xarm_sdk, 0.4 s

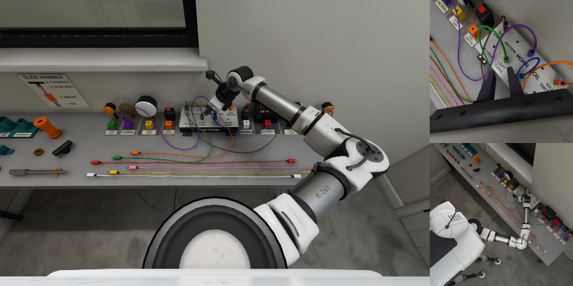R 769 26 934, 27 46 -84, 88 -48 2, 24. Base. Head 0 55. Camera 242 0 1449, 57 0 -82, 0 -100 0
arm.set_servo_cartesian([769.3, 26.3, 934.1, 178.9, -32.4, 61.7])
arm.set_gripper_position(182)
base.move(0.0, 0.0, 0.0)
head.move(0.0, 55.0)

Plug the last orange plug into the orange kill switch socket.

arm.set_servo_cartesian([742.3, 57.2, 960.6, 179.3, -21.9, 97.9])
base.move(0.0, -0.1, 0.0)
head.move(-0.1, 54.9)
